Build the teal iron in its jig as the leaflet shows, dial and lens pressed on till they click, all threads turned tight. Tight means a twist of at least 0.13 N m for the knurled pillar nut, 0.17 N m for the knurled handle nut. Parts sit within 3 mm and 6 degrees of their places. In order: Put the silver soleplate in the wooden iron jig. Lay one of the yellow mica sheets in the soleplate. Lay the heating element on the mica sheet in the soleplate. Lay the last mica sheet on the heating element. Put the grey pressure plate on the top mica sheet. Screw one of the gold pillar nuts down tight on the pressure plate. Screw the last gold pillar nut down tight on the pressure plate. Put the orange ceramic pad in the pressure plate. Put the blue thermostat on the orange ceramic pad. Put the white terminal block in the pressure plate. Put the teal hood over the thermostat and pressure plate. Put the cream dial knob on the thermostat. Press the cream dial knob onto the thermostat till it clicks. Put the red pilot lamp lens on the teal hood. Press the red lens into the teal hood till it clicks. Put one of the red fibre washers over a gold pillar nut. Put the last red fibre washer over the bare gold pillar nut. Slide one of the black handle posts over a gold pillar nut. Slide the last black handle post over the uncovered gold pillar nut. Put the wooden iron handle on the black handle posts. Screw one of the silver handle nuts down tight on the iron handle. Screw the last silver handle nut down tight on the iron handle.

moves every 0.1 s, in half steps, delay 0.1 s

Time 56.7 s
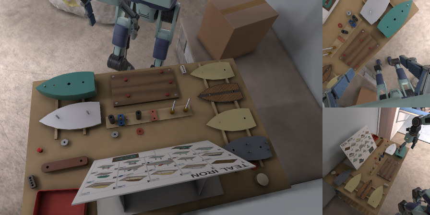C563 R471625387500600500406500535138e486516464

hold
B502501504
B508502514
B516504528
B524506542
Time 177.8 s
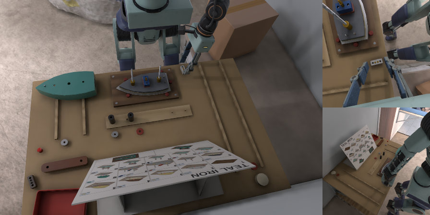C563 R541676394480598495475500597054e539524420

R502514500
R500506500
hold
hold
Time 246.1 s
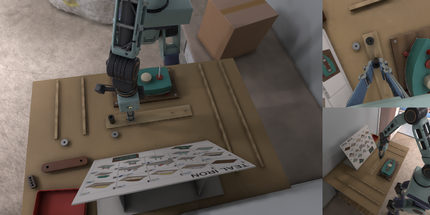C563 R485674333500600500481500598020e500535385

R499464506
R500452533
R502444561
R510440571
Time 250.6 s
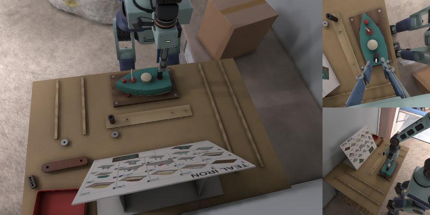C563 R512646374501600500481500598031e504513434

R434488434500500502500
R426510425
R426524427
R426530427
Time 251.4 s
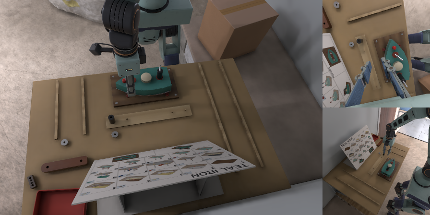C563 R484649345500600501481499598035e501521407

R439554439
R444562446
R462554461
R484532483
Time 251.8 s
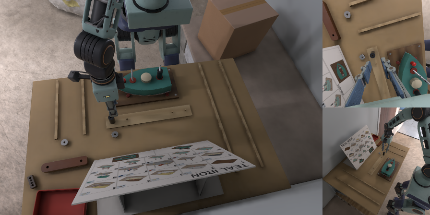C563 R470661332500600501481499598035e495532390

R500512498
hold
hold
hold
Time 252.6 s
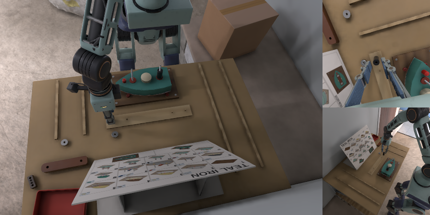C563 R468670330500600500481500598035e493537384

R500512502
hold
hold
R500500500498500500478
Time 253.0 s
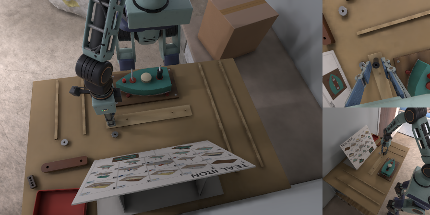C563 R468674330500600500481500598035e493539383

hold
hold
hold
hold
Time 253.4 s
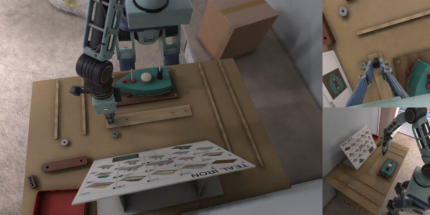C563 R468674330500600499481501598021e493538383

hold
R500498500
R500482500500500500490
R501464504
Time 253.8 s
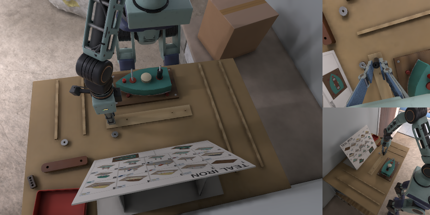C563 R468673330500600499481501598021e493538383

R511442522
R521426543
R528422560502500500500
R531430565
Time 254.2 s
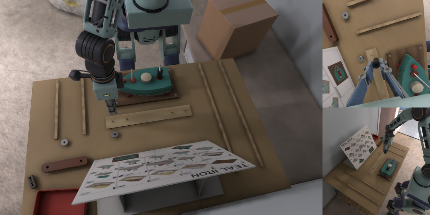C563 R471660336500600499481501598021e496530392

R533432571
R533436573
R535438574
R535444574
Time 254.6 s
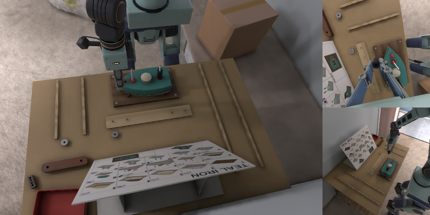C563 R478645352500600499481501598021e500518413

R536456576
R533470573
R522494547
R507514515
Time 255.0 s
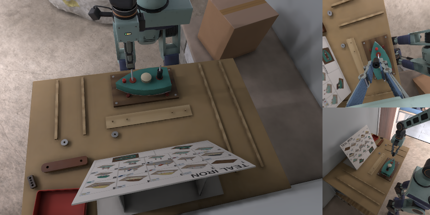C563 R485636368500600499481501598021e500512435

R502518498
R500514498
hold
R500502500
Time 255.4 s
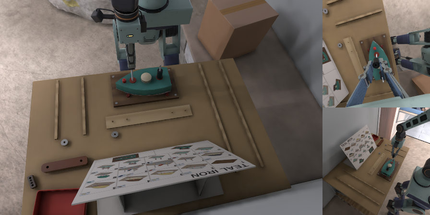C563 R486640369500600500481500598021e500513434

hold
hold
R500508500
R500514502
R500518502
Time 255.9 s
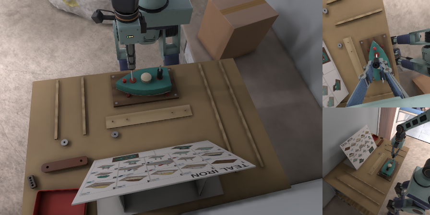C563 R486641369500600500481500598021e501513433

R500522500
R500538500
R500552500
R500558500
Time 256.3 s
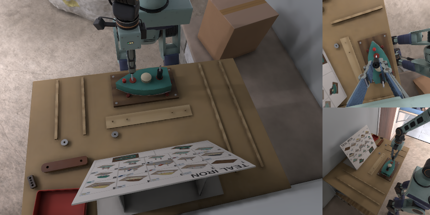C563 R486648369500600500481500598021e501514428

R500554500
R500544500
R498532502
R500514502
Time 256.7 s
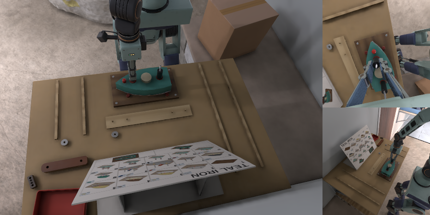C563 R486659369500600500481500598021e501517417

hold
R500500500
hold
R500500500500500500510
hold
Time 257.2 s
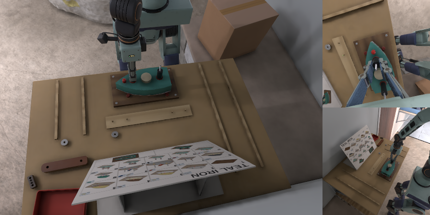C563 R486660369500600500481500598021e501517416

hold
hold
R500496500
R500478498
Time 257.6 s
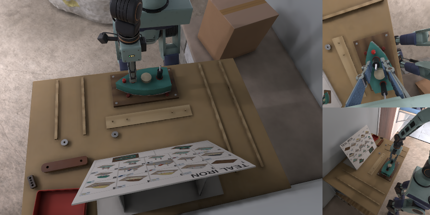C563 R486660369500600500481500598031e501517416

R500458498
R500446500
R497440496
R479434478
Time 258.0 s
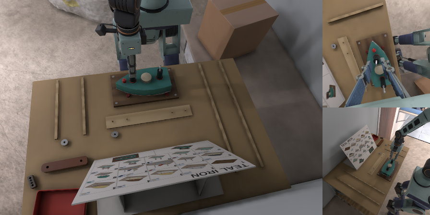C563 R486650369500600500481500598031e501515423

R459436457502500500511
R440460437502500500500
R430490424
R426510417
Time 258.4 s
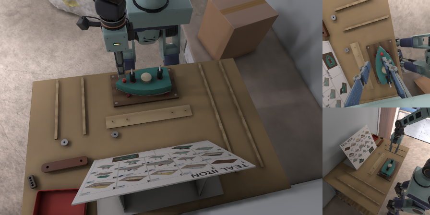C563 R476639358500600500481500598042e500514425

R426518417e470534412
R428524417
R430530416
R434534417
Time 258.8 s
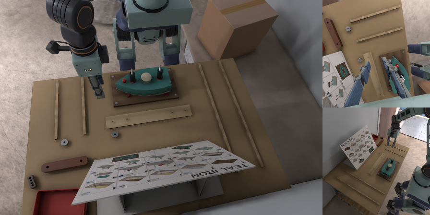C563 R460643340500600501481499598042e495522405

R434536417
R438538417496502501500
R442540416
R444544415
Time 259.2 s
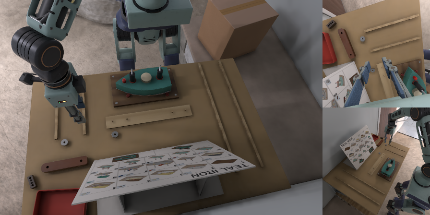C563 R446651321501600501482499598042e486535387

R448548413
R453552409
R461552410
R474552411
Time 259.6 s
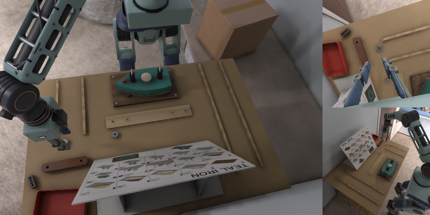C563 R435661302501600501482499598042e478555373

R486550419
R496538448
R498520482
R499506496
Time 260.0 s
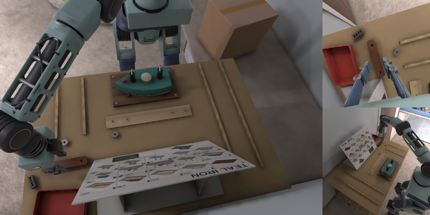C563 R433671288500600501482499598042e472579364

hold
hold
hold
R501522504500498500500
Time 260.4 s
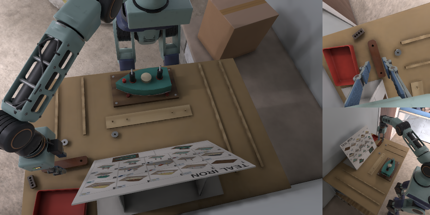C563 R432671288500600500482500598042e472580364

R499544506500496500500
R499544504500496500500
R498528502
R500512500
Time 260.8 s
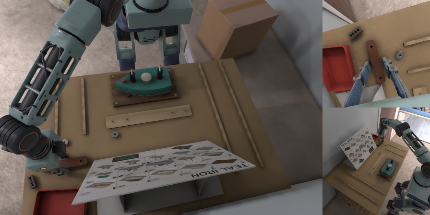C563 R432678289500600500479500598042e471582364

hold
hold
R500500500
R500500500500500500480
hold
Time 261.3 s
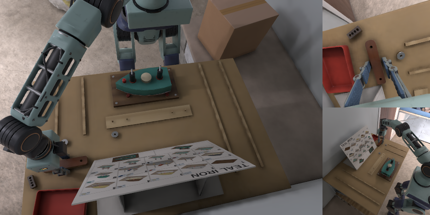C563 R432679289500600500479500598042e471583363

hold
hold
hold
hold
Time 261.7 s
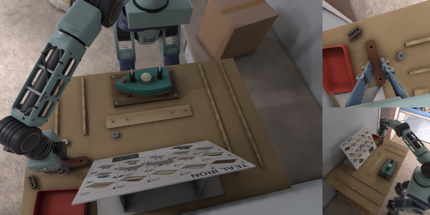C563 R432679289500600500479500598029e471583363

R500496500
R500470500500500500490
R503440504
R518422521
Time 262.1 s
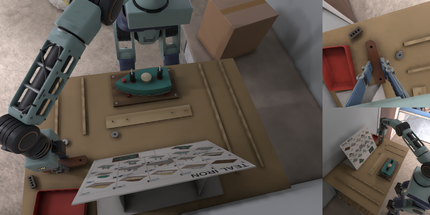C563 R432675289500600500479500598029e471581364

R537424543
R551432559
R557444570
R560454574
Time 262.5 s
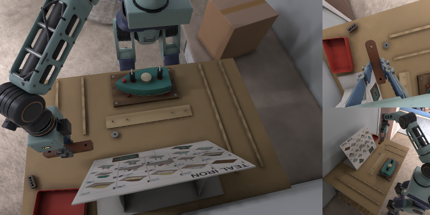C563 R441659299500600499479501598029e479559370

R560458576
R562462577
R562464577
R565466579
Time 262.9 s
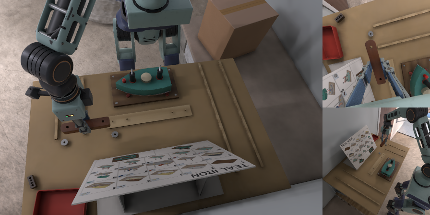C563 R454651316500600499479501598029e489539383

R565468579504502499500
R565472579
R565474579
R565474581
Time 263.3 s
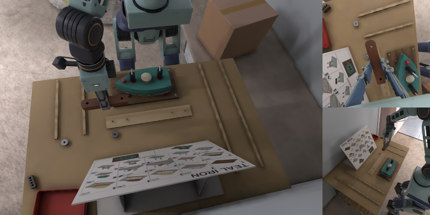C563 R469644334500600499480501598029e497525399

R565476579
R567482578
R567484578
R568488582
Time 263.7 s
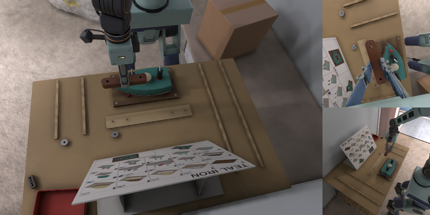C563 R483639352500600499480501598029e501517417

R565496581502502498500
R559516572
R549530560
R527526531
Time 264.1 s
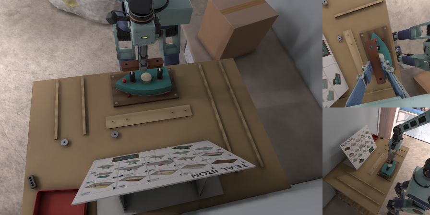C563 R497641369500600499481501598029e502513434

R510516510
hold
R500502498
hold
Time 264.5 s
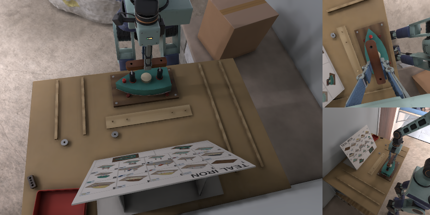C563 R499644371501600500481500598029e502512434

hold
R498506500500500502500
R498512500
R500514500
R500514500
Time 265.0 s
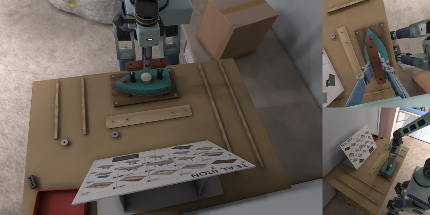C563 R499645371500600500481500598029e503513433

R500524500498500500500
R500534500
R500532500
R500522500
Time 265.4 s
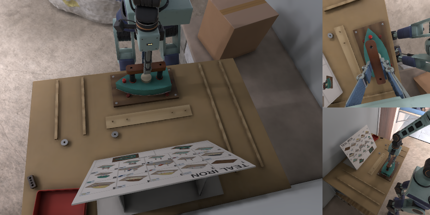C563 R499651371500600500481500598029e504514428

R500510500
hold
hold
R500502502500500502511
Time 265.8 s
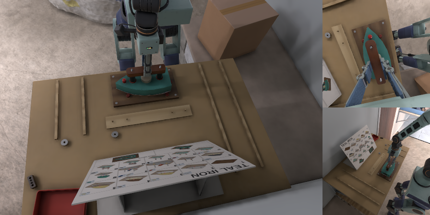C563 R499653371500600499481501598029e504514425

hold
hold
hold
R500484500
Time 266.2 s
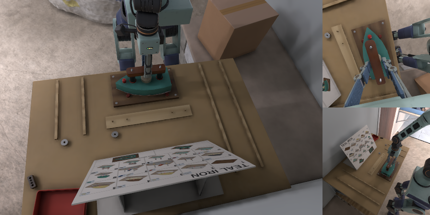C563 R499654371499600500481500598040e504514425

R500456498
R493440485500484500500
R480442461502456500500
R467466437502438500496
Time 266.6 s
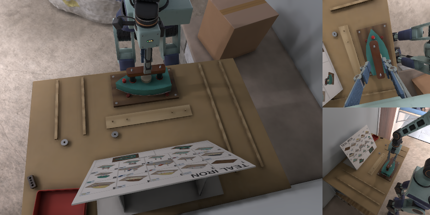C563 R498644369499600499472501596040e503513432

R460496422500434500500
R459520418500432500500
R457530417500430500500
R457536419500432500500
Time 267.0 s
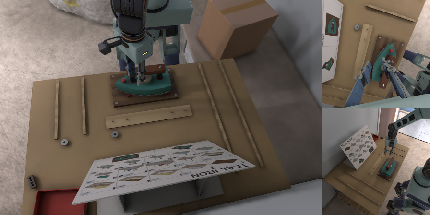C563 R489644352500600500428500570036e503516420

R460540420498432500500
R462544422498432500500
R462546424498432500500
R463550426496432501500
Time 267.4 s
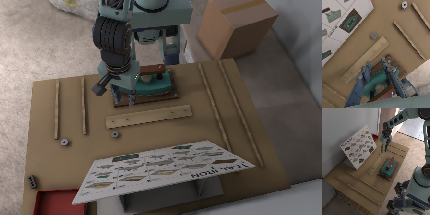C563 R480653335500600501403500525036e498524400

R463556428496430501500
R467560435498432500500
R472564444498432500500
R482552463498448498500
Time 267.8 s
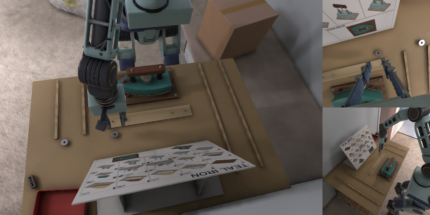C563 R473665320500600501404500473036e489537385

R493532483498474500500
R500512498
R502502502
hold
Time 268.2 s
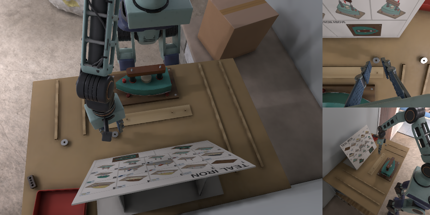C563 R471672316500600501410500456036e485543380

hold
hold
R500524502
R501546504
R500544502
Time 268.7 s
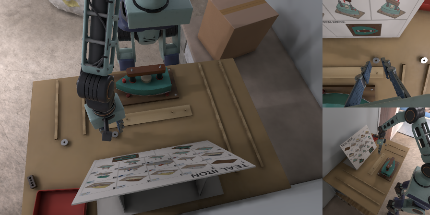C563 R471673316500600500410500456036e485544379

R500528500
R498514500498500500500
hold
hold
